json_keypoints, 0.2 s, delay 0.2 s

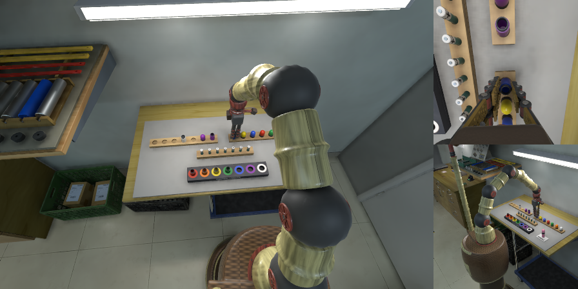R 654 119 59, 0 0 -100, 99 12 0, 23. Camera 51 196 860, 55 2 -83, 3 -100 0
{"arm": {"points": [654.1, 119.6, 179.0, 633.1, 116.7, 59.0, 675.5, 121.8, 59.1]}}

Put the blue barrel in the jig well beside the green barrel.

{"arm": {"points": [610.7, 115.0, 236.1, 601.0, 113.5, 116.1, 620.9, 115.9, 116.1]}}
